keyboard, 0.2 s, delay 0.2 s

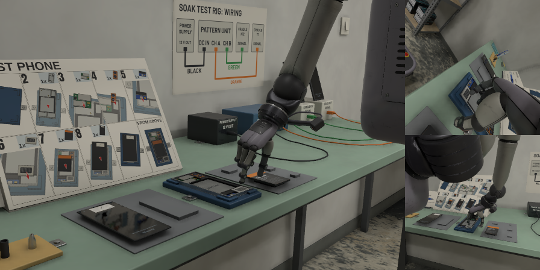R 108 268 886, -13 99 11, -69 -1 -72, 33, tips 12 8 105, 15 71 106, 5 36 62, -8 33 55. Base. Camera 310, 0 21 98, 100 -2 0

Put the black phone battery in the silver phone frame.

> x1
